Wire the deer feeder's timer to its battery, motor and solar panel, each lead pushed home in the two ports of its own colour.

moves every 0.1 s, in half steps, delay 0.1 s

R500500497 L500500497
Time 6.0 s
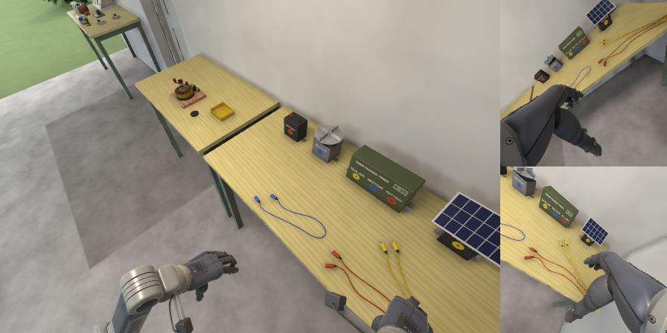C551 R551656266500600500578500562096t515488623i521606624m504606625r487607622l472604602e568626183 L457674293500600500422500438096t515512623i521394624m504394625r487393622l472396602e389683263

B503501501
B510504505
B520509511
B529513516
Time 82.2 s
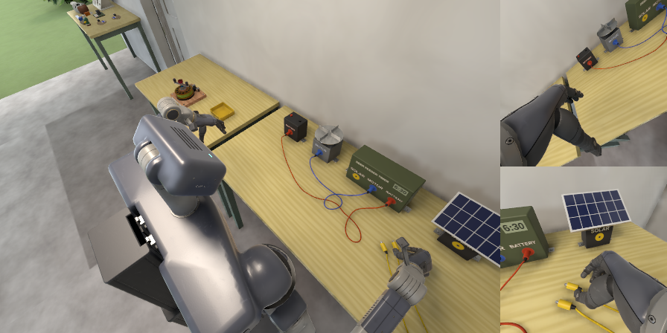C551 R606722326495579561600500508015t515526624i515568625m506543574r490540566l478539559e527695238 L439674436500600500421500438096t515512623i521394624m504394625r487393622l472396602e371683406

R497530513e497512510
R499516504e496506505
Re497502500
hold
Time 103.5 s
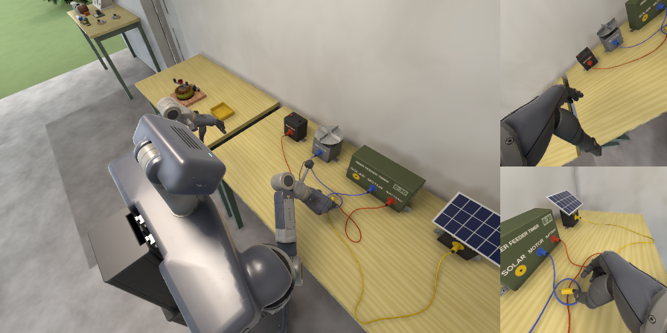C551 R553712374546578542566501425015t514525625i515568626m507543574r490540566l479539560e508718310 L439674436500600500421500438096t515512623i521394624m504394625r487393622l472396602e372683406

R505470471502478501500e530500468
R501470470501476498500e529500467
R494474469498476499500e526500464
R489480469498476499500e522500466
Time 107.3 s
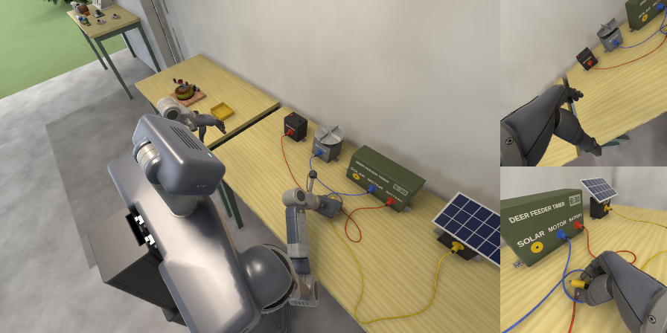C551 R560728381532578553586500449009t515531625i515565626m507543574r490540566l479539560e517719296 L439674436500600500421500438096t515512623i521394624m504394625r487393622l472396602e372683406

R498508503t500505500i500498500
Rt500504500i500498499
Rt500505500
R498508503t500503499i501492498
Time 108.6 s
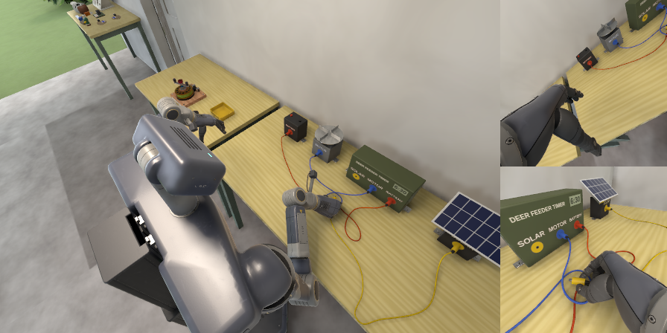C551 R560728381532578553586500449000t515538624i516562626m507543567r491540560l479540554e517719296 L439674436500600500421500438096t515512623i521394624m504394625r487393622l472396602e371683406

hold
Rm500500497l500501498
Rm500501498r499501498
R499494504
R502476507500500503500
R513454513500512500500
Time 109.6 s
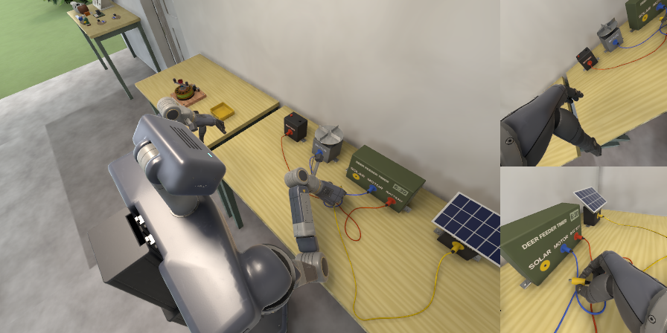C551 R566717389542579546573500432001t515538624i517562626m507545563r490543556l478541551e526711311 L439674436500600500421500438096t515512623i521394624m504394625r487393622l472396602e371683406

R550510550500532500500t501510497i500487496
R541508535500520500500t501513496i501485496
R528506522t502516495i502484495e509470527
R517506511t502517494
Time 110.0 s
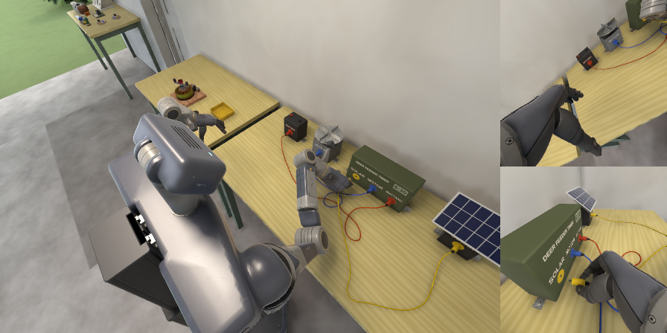C551 R577718399550578536558501418002t515536624i515561626m507545563r490543556l478542550e528699328 L439674436500600500421500438096t515512623i521394624m504394625r487393622l472396602e371683406

R507504501501500498500t502511497i502489497
R500502497t502509497i502490497
hold
Rt501510497
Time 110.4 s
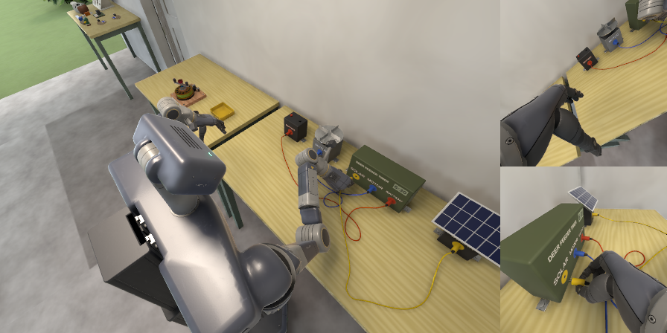C551 R578719400551578536558501418002t515536625i516561626m507545563r490543556l478542550e529697329 L439674436500600500421500438096t515512623i521394624m504394625r487393622l472396602e372683406

Rl500500501
hold
hold
R505500497
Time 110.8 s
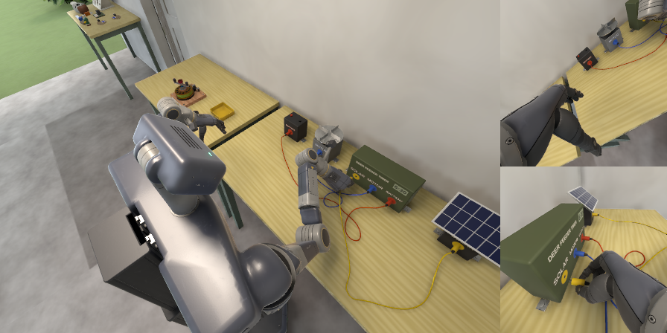C551 R578719400551578537558501418002t515536625i516561626m507545563r490543556l478542551e529697329 L439674436500600500421500438096t515512623i521394624m504394625r487393622l472396602e372683406

R511498496500502497500
hold
R501500498
hold
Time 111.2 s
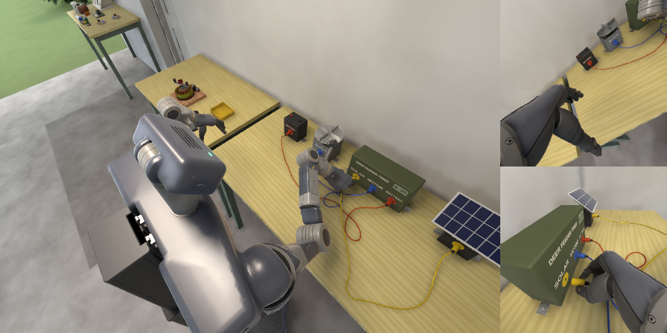C551 R580718400552577536557500418002t515536625i516561626m507545563r490543556l478542551e529697329 L439674436500600500421500438096t515512623i521394624m504394625r487393622l472396602e372683406

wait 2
R506500502503504500500t501512496i501489496
R511500506504508498500
R509502507t502513496
R509502505t502512496
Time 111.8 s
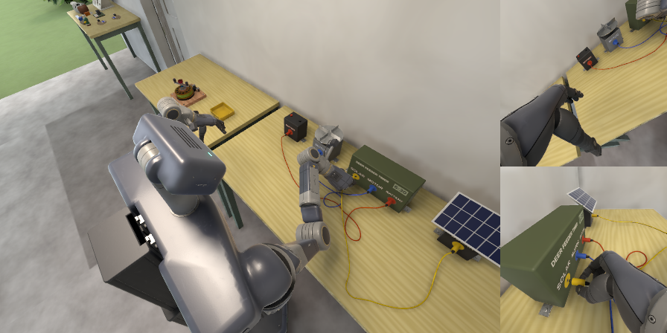C551 R581718401554577536554501416002t515536624i515561626m507545563r490543556l478542551e529696331 L439674436500600500421500438096t515512623i521394624m504394625r487393622l472396602e372683406

R506500502
Rt503513496i502487496
Rt504515495i503484495
Rt504517494i503482494
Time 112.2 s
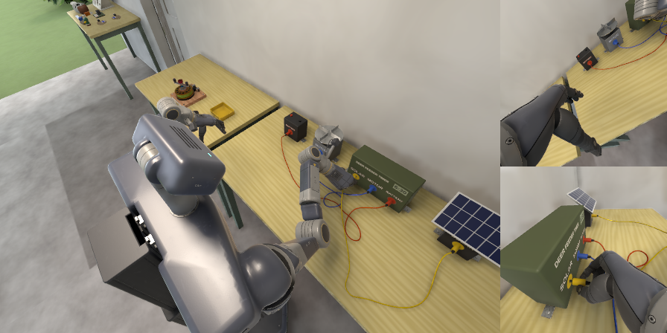C551 R582718401554577535554501416002t514537624i515561626m507545563r490543556l478542551e529695332 L439674436500600500421500438096t515512623i521394624m504394625r487393622l472396602e372683406

Rt505520492i504479492
R506500502t505522491i504477491
Rt505523491i504476491
R505500504t505522491i503475490
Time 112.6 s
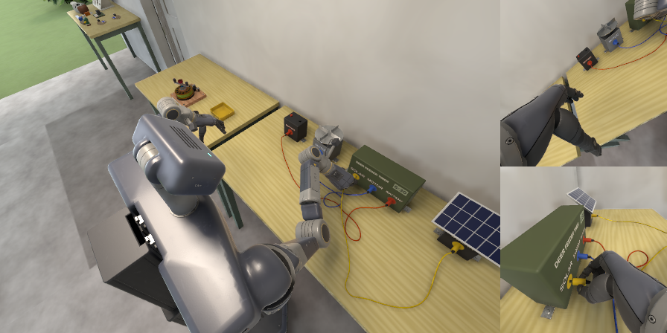C551 R582718401554577535554500416000t513538624i517562626m507545563r490543556l478542551e529695332 L439674436500600500421500438096t515512623i521394624m504394625r487393622l472396602e372683406

hold
hold
Rt507520492
hold
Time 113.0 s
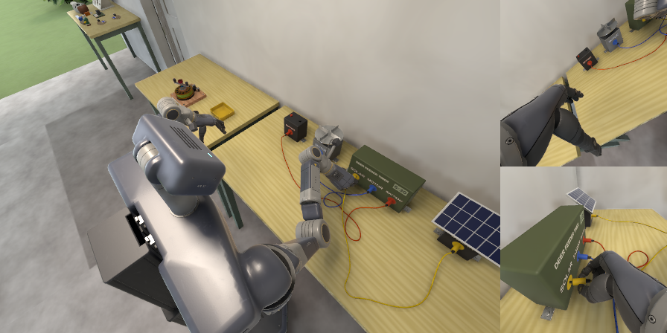C551 R583719401554577534553500415000t512539623i519562626m507545563r490543556l478542551e529694332 L439674436500600500421500438096t515512623i521394624m504394625r487393622l472396602e372683406

R498500503
R493500499t508520492l501500500
R492500497
R491500493
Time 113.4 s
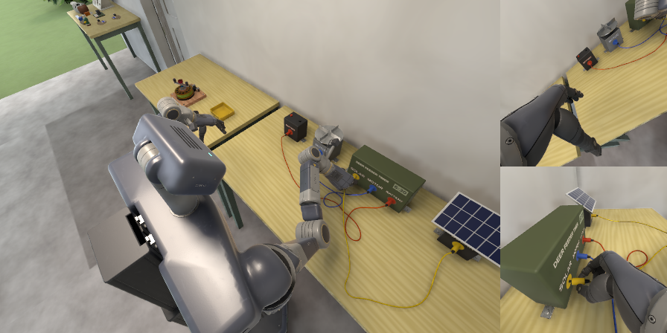C551 R582719401554577535554501416000t515538624i519562626m507545563r490543556l478542551e529695332 L439674436500600500421500438096t515512623i521394624m504394625r487393622l472396602e372683406

R489500491t505518493i500478491
R490502490t504512496i499485495
Rt504510497i500488496
Rt501510497
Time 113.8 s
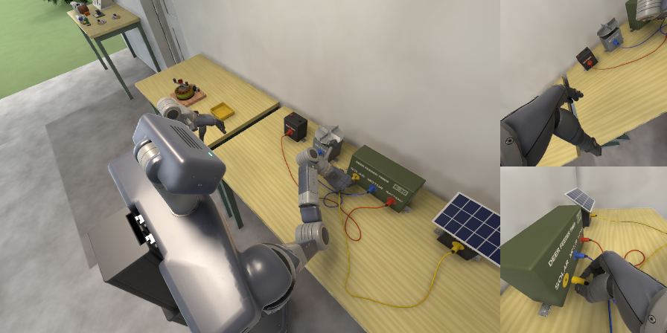C551 R580718400554576535554501416001t518537624i515561626m507545563r490543556l478542551e529697330 L439674436500600500421500438096t515512623i521394624m504394625r487393622l472396602e372683406

hold
R500500497t499511496
hold
hold
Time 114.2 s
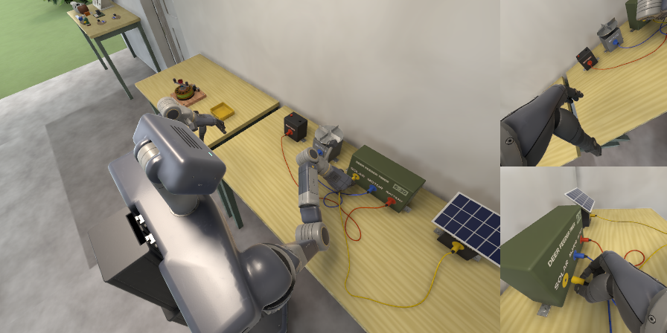C551 R580718400554576535554501416002t518537625i516561626m507545563r490543556l478542551e529697330 L439674436500600500421500438096t515512623i521394624m504394625r487393622l472396602e372683406

hold
R500502497500496500500
R500502497498492499500
R500500497498488499500
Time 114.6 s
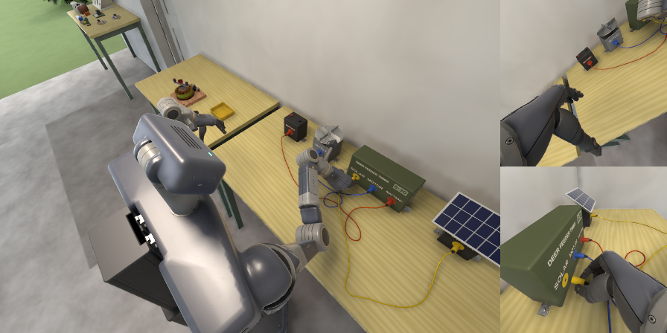C551 R580719400553577536556500417002t518537624i516561626m507545563r490543556l478542551e529697330 L439674436500600500421500438096t515512623i521394624m504394625r487393622l472396602e372683406

R498500496500486500500t499511496
R498502496500488500500
R500502497500492500500
hold
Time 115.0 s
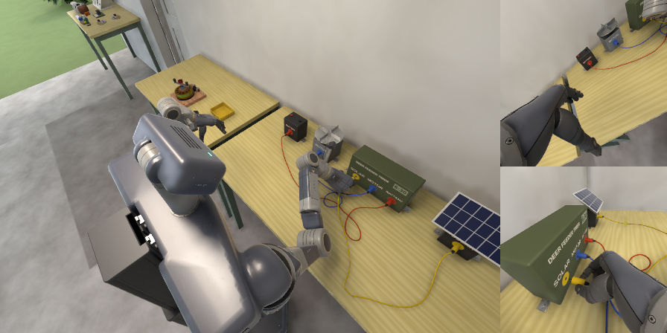C551 R580718400550577540563500422002t517536624i516561626m507545563r490543556l478542551e529700326 L439674436500600500421500438096t515512623i521394624m504394625r487393622l472396602e372683406

hold
hold
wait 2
R506502502500504500500t499512496
R509502507502508501500
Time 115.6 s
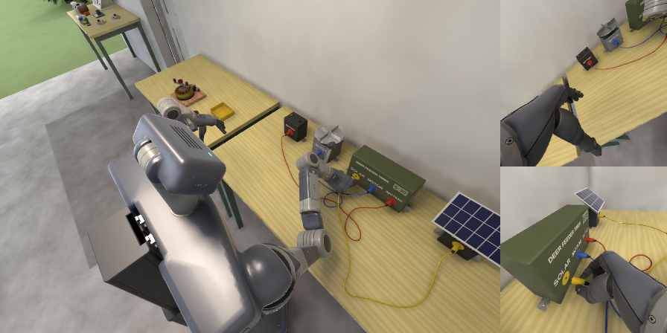C551 R580719400550577541564500423002t516536624i516561626m507545563r490543556l478542551e529700326 L439674436500600500421500438096t515512623i521394624m504394625r487393622l472396602e372683406

R511500509
R509500507500502500500
R506500502
Rt502512496i502487496
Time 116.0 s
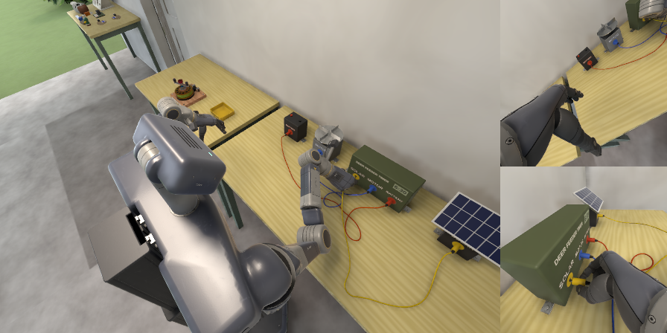C551 R582719401551577539560500420002t514537624i516561626m507545563r490543556l478542551e530697329 L439674436500600500421500438096t515512623i521394624m504394625r487393622l472396602e372683406

Rt503514496i502484495
Rt504517495i503482494
Rt504520493i504479492
R504502501t504522491i504477491
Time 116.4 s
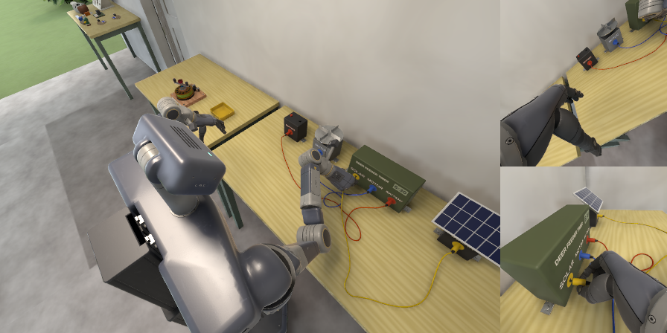C551 R582719401551577539560500420001t513537624i515561626m507545563r490543556l478542551e530697329 L439674436500600500421500438096t515512623i521394624m504394625r487393622l472396602e372683406

R507502501t505522490i504476490
hold
Rt506522491
hold
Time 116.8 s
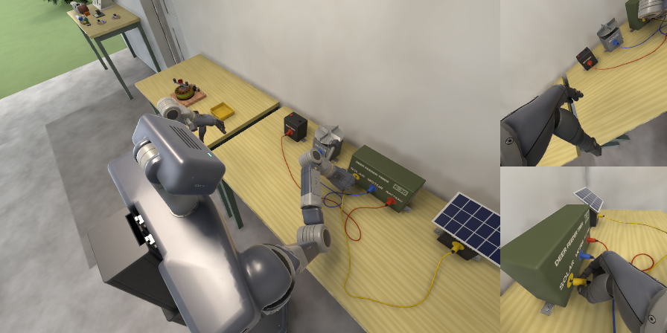C551 R583719401551577538560500420000t512538623i516561626m507545563r490543556l478542551e530697329 L439674436500600500421500438096t515512623i521394624m504394625r487393622l472396602e372683406

hold
R498500499
R495500496
R493500492
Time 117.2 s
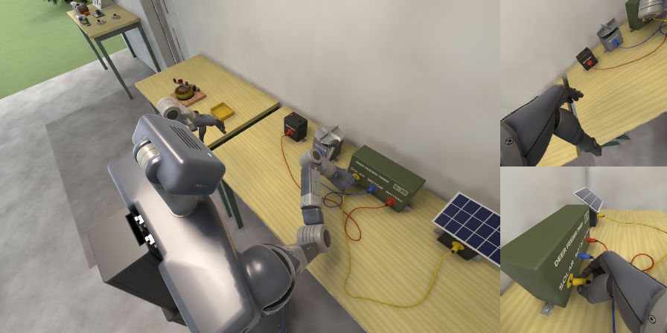C551 R582719401551577539560500420000t513538624i517561626m507545563r490543556l478542551e530697329 L439674436500600500421500438096t515512623i521394624m504394625r487393622l472396602e372683406

R490500490
R490502490t506522491
R492502491
R495500493
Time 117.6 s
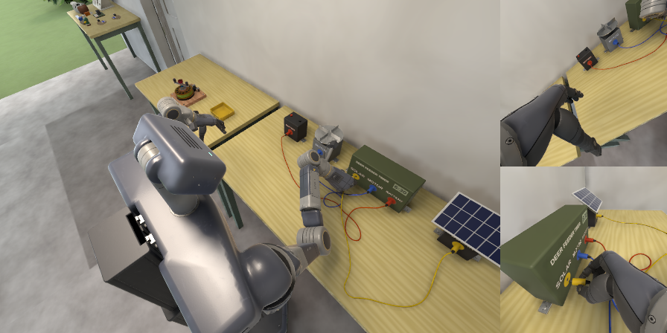C551 R581719400551577539561500420001t514538624i517561626m507545563r490543556l478542551e529699327 L439674436500600500421500438096t515512623i521394624m504394625r487393622l472396602e372683406

hold
hold
hold
R497502500500506500500
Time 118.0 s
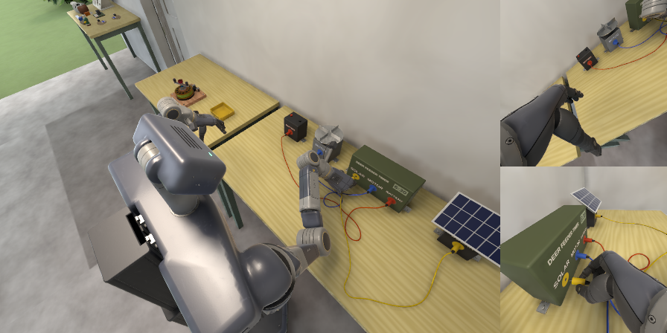C551 R580718399551577539561500420001t515537624i517561626m507545563r490543556l478542551e529699327 L439674436500600500421500438096t515512623i521394624m504394625r487393622l472396602e372683406

R496502502501510498500
R497502500501510498500
R497502500500508500500
R500502500500506500500
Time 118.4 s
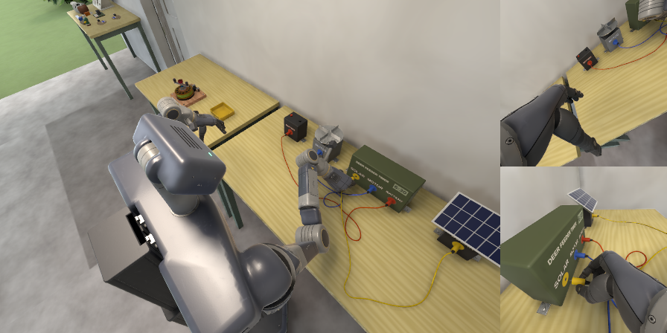C551 R580719400554576536556500417001t516537624i517561626m507545563r490543556l478542551e528698329 L439674436500600500421500438096t515512623i521394624m504394625r487393622l472396602e372683406

hold
hold
hold
hold
R504500501502500501500
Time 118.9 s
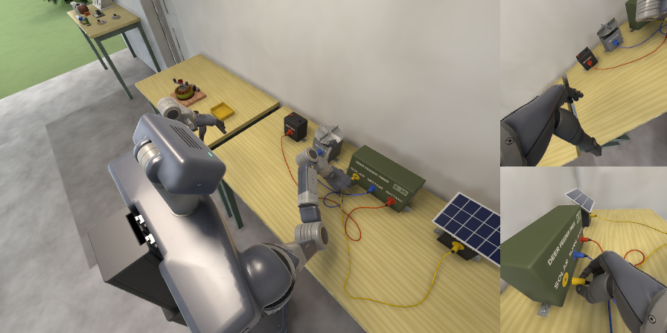C551 R580719400554576535554500416001t516537624i517561626m507545563r490543556l478542551e528697331 L439674436500600500421500438096t515512623i521394624m504394625r487393622l472396602e372683406

R511498506
R512498507
R509502507
hold
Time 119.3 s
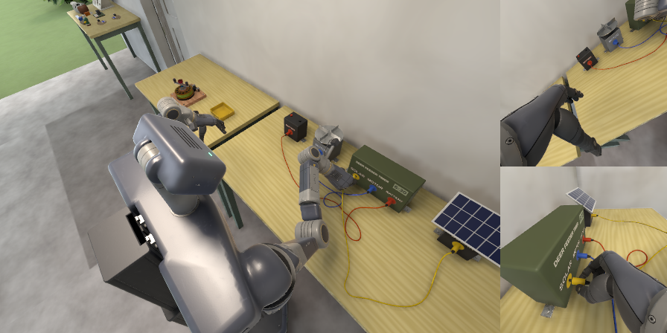C551 R582719401554577535554501416001t515537624i517561626m507545563r490543556l478542551e528695332 L439674436500600500421500438096t515512623i521394624m504394625r487393622l472396602e372683406

hold
R504500501
hold
hold
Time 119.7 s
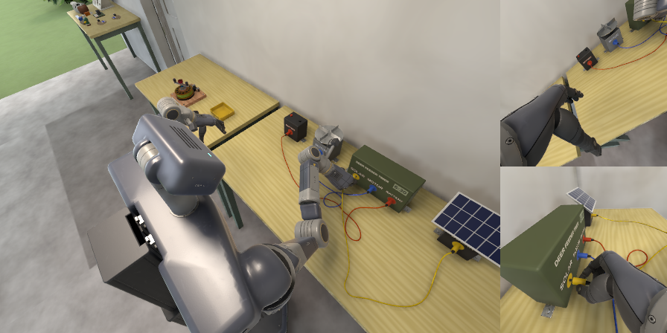C551 R582719402554577535553501415001t515538624i517561626m507545563r490543556l478542551e528695332 L439674436500600500421500438096t515512623i521394624m504394625r487393622l472396602e372683406

R505500504
R506500505
Rt506522491
hold
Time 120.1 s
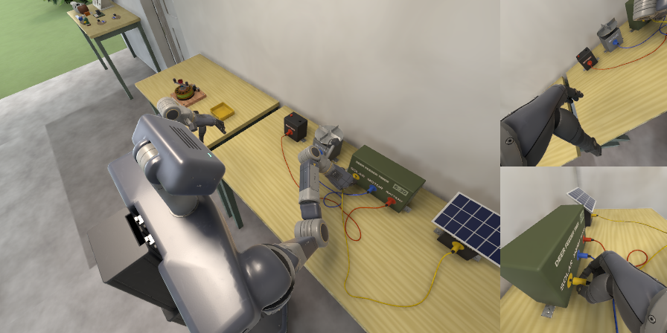C551 R582719402554577534553501415000t514538624i516561626m507545563r490543556l478542551e528695333 L439674436500600500421500438096t515512623i521394624m504394625r487393622l472396602e372683406

hold
R489500491
R472500478500498500500e503522477
R456504462e499530469
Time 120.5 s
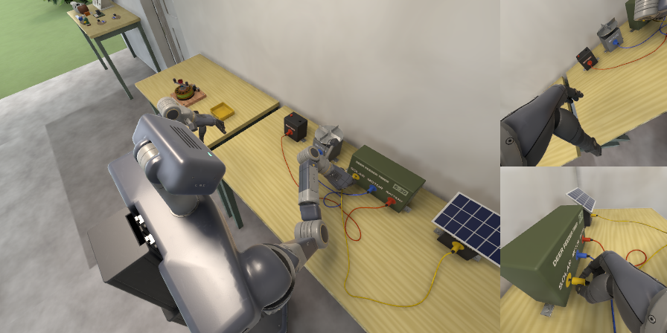C551 R580718401554577535554501416001t516537624i517561626m507545563r490543556l478542551e528695332 L439674436500600500421500438096t515512623i521394624m504394625r487393622l472396602e372683406

R446502455499500502500
R443502450
R440506450499500502500
R445512457e471536472
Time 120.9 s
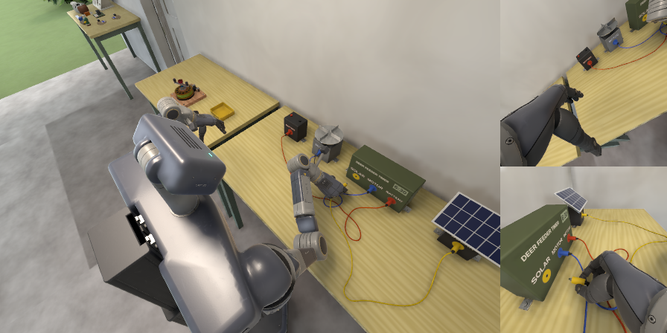C551 R568719391553577535554501416001t517537624i517561626m507545563r490543556l478542551e526703325 L439674436500600500421500438096t515512623i521394624m504394625r487393622l472396602e372683406

R453520463499500502500e452540477
R468528472e449536480
R482534481499502502500e461524485
R492532491
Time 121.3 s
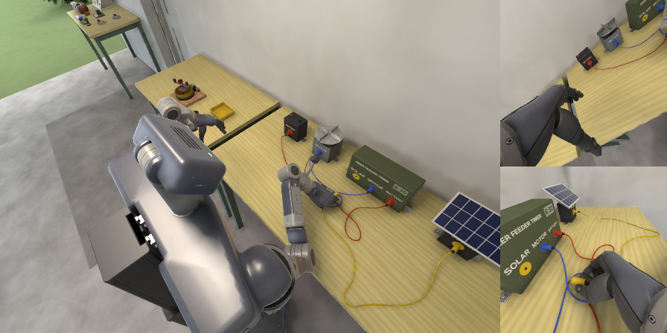C551 R560723384552578534554501416001t517537624i517561626m507545563r490543556l478542551e518711318 L439674436500600500421500438096t515512623i521394624m504394625r487393622l472396602e372683406

R497526498
hold
R500504497
Rt501522491i503476490
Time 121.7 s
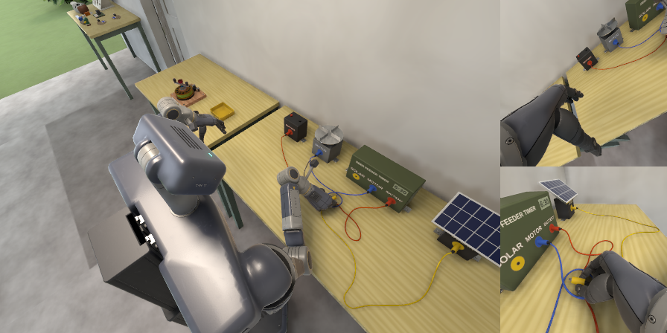C551 R559728384552579534554501416001t517537624i517561626m507545563r490543556l478542551e515713317 L439674436500600500421500438096t515512623i521394624m504394625r487393622l472396602e372683406

hold
Rt501522491l500499500
Rt501514494i501482493m500499503r500499502l500499501
Rt500500499i498495498m499498507r500497506l501498505
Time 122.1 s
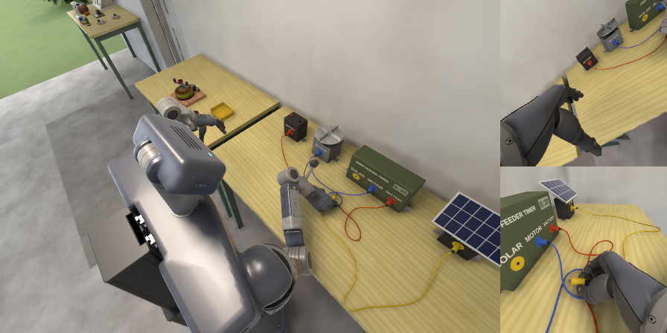C551 R559728384552579534554501416001t515537624i519561626m507545563r490543556l478542551e515713317 L439674436500600500421500438096t515512623i521394624m504394625r487393622l472396602e371683406

Rt501490500i497506499m499500508r500498509l500499505
Rt501489501i497508500m500499508r500498507l500499504
Rt501490500i498509500m500500505r500500504
Rt500495500i499504500r500500502l500500502
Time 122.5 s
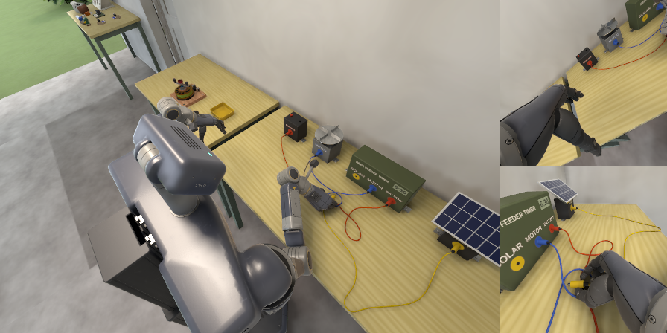C551 R559728384552579534554501416012t515528624i516566625m506544572r490540564l478540556e515713317 L439674436500600500421500438096t515512623i521394624m504394625r487393622l472396602e372683406

Rt500499500m500500501
Ri500499500
Rl501500501
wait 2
R495482496l500499501
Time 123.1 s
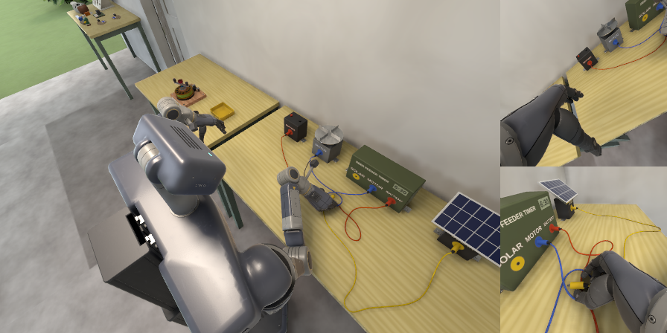C551 R559728384552579534554501416015t515525624i515568625m506543574r490540566l479540558e515713317 L439674436500600500421500438096t515512623i521394624m504394625r487393622l472396602e372683406

R488462493e490498510
R474454484e450510511
R461458475498500499500e420518508
R462470470e423514503
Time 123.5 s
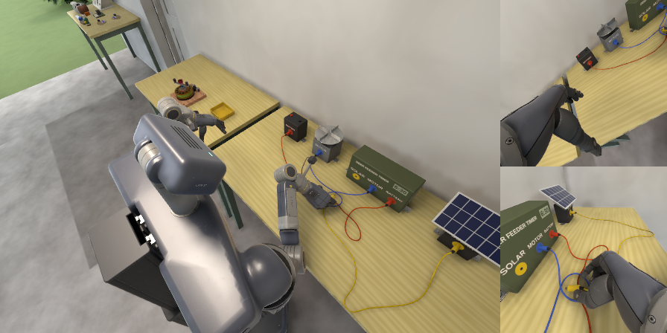C551 R555720382552579534554501416015t515525624i515568625m506543574r490540566l478539559e510714318 L439674436500600500421500438096t515512623i521394624m504394625r487393622l472396602e372683406

R471482475498502499500e444508499
R486492486e470504502
hold
hold
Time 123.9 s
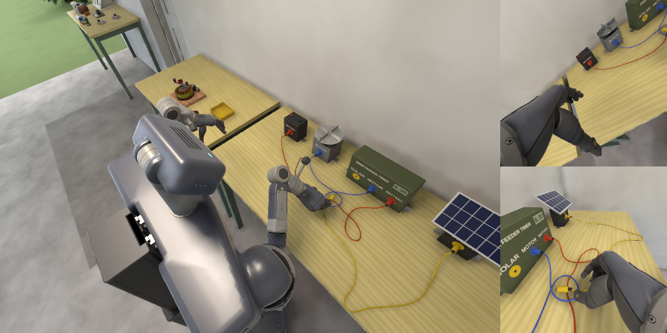C551 R550716377552579533553500416015t515525624i515568625m506543574r490540566l478539559e498716319 L439674436500600500421500438096t515512623i521394624m504394625r487393622l472396602e371683406

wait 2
R500500497
R504494495502496501500
R509484489502490501500e517502488
R512474482503484500500e529504480
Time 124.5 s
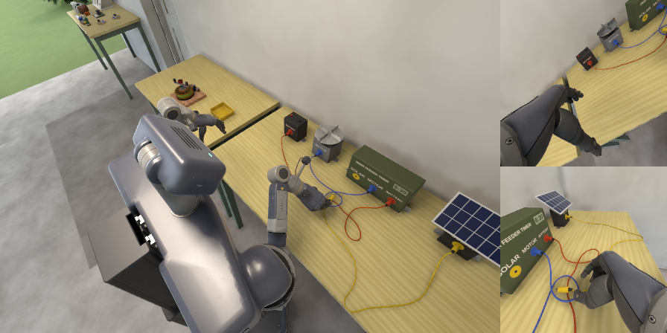C551 R550715377552579534554500416015t515525624i515568625m506543574r490540566l478539559e498716318 L439674436500600500421500438096t515512623i521394624m504394625r487393622l472396602e371683406

R513468474503480500500e534508473
R508464471502474501500e533508468
R499464469500470500500e531508464
R492468468498468499500e528508461
